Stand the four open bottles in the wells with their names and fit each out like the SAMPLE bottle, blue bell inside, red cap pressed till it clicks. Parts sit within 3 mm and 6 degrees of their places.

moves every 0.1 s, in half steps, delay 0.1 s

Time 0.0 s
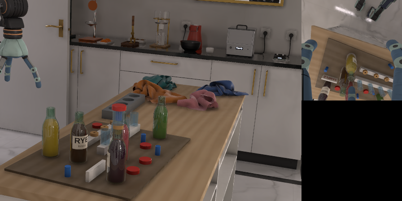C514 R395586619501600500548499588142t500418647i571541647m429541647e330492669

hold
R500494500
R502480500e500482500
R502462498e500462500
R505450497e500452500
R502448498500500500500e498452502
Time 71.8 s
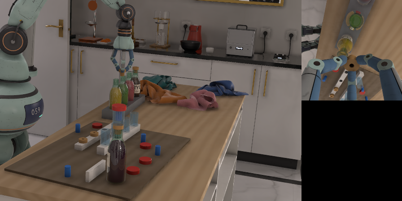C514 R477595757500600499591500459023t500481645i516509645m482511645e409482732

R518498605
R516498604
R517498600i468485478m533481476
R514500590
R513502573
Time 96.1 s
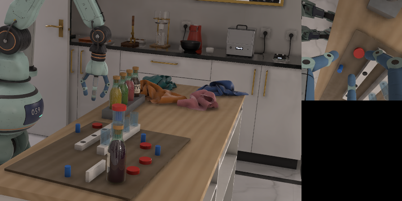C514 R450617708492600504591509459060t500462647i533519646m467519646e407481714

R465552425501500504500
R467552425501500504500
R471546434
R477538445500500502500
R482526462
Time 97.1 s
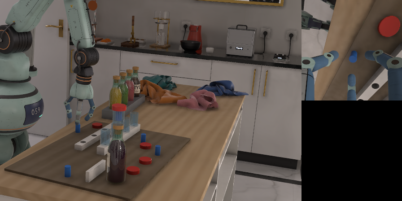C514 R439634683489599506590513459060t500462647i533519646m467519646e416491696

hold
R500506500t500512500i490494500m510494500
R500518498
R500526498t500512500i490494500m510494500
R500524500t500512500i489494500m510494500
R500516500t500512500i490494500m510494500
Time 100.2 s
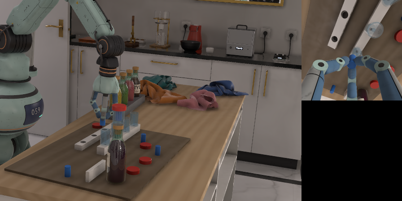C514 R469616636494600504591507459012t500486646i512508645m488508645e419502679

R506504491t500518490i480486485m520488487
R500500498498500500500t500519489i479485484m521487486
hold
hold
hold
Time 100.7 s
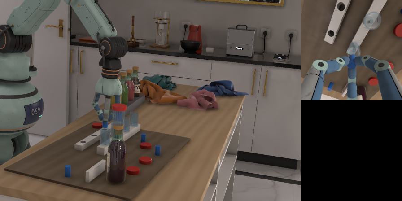C514 R471617633494600503591507459012t500486646i512507645m488508645e420504677

hold
R500502502
hold
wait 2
R503502505506500501500
R506502509511500504500
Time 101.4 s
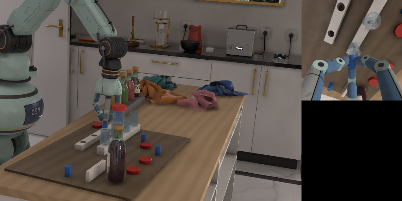C514 R471617633494600503591507459012t500486646i512507645m488508645e420504677

R505506507509500504500
R502510502
R500510500
R500510500
R500514500
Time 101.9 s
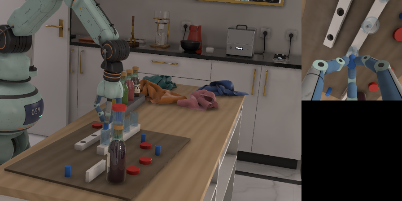C514 R471619634492599509591511459012t500486646i512507645m488508645e422507676

R500518500
R500520500
R500520500
R500514500
R500508500
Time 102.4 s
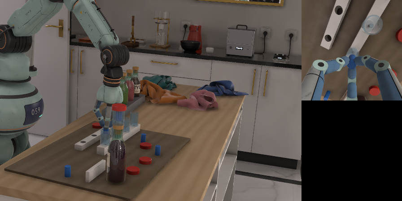C514 R471623634492599509591511459012t500486646i512507645m488508645e423509674

hold
hold
hold
Rt500510495i489492493m511494494
R500500500500498500500t500501500i499500500m501500500
Rt500498500i502501500m498501500
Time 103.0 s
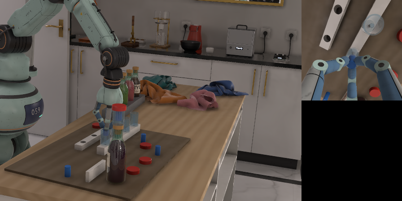C514 R471624634492599509591511459013t500486646i512508646m488508645e423510674

R500498500500500500500t500496500i503502500m497502500
R499492496500502500500t500489500i510505500m490505500
R496486489t500475500i522512500m478512500
R488484474t500480500i518510500m482509501
R482488454498500498500t500488500i512507500m488506501
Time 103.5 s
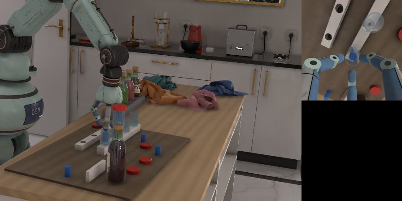C514 R471622633492599509591511459045t500468646i526515646m474515646e423509674

R473496434496500497500i504502500
R466502419496500497500
R461514410496500497500
R462524408495500495500
R460528405495500495500
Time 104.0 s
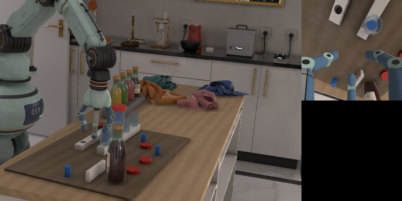C514 R462623612495600506591507459060t500462646i533519646m467519647e418513665

R460528405494500497500
R460530405494500497500
R463528412495500495500
R466524419495500495500
R473520434494500497500
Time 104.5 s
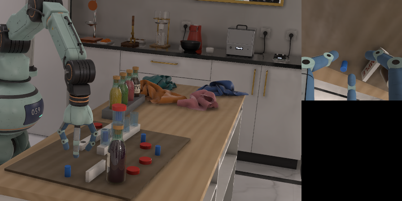C514 R452631587499600502591502459060t500462646i533519646m467519647e412526652

R482516454
R489510470
R493504484
R497502495
hold
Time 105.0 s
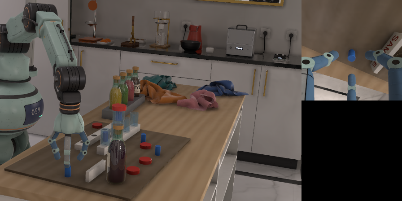C514 R448634577500600501591501459060t500462646i533519646m467519647e409534646

hold
R500512500t500505500i496497500m505497500
R500524502t500512500i490494500m510494500
R500526502m510494500
R500522500t500512500i490495500m510494500
R500514500t500512500i490495500m511494500
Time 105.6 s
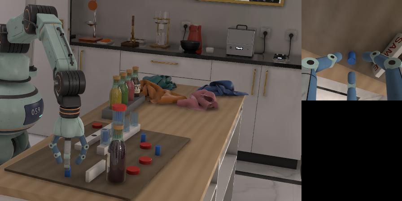C514 R448638578500600500591500459043t500471646i526515646m474515647e410536645

Rt500512500i490495500m511494500
R500500500t500505500i491495500m505497500
Rt500504500i496497500m505497500
Rt500501500i500499500m502499499
Rt500511495i489493493m514492492
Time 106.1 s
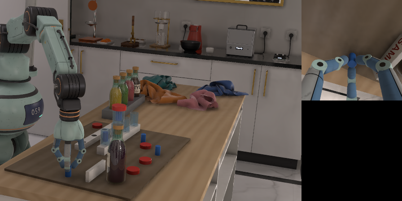C514 R448640578500600500591500459018t500483647i514509647m485508647e410537645

Rt500519490i478487485m523487484
Rt500520489i475486483m524486483
Rt500518490i477488485m522487485
R500492502
R501482504t500515492i481490489m518489489
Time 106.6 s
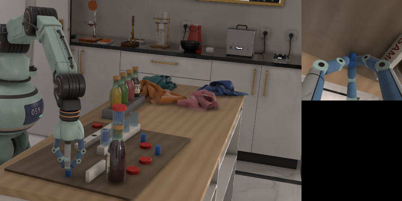C514 R448639578500600500591500459012t500486646i513507645m488507645e410537645

R507472516t500511494i486492492m514492492
R512466533
R523462555
R529466574i486493492
R535466586500500500500
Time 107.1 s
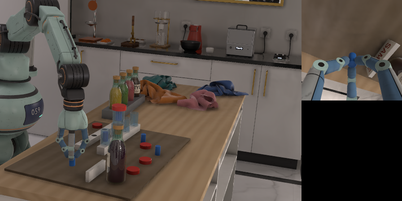C514 R451632585500600500591500459013t500486646i513507645m488507646e411527650

R538464592t500512494i485492491m515491491
R538464594
R536466592t500514492i482490489m518490489
R536464594t500516491i480489487m520489487
R538466594i479489487m521488487
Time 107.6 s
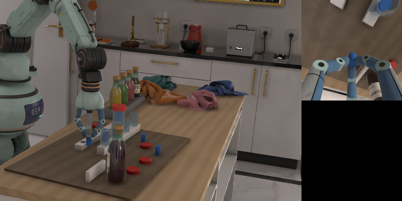C514 R461623609500600499591500459013t500486646i513508645m488507646e415510665

R538472592t500516491i479488486m521487486
R540480595t500517491
R538488594
R538494594
R534498583
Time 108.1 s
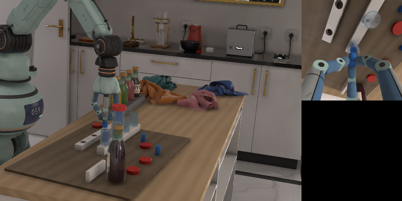C514 R471616635500600499591500459012t500487645i513508645m488507646e418500680

R530500572
R521504551t500516491i479489487m520489487
R513506531
R505506515
hold
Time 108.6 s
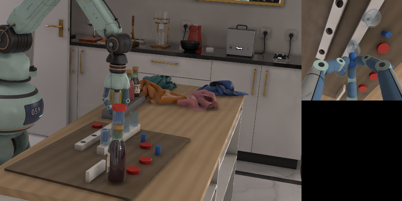C514 R478616652500600500591500459012t500487645i513508645m488507646e421498688

hold
R500500500
R500500500498500500500
R501502504494500501500
R504502509489500502500
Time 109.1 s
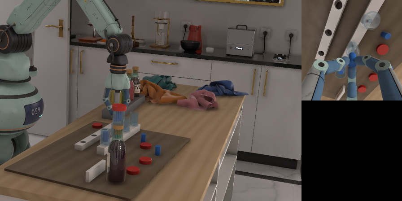C514 R478617653500600499591500459012t500487645i513508645m488507646e421498688

R505506507492500501500
R502508502
R500512500
R500512500
R500512500
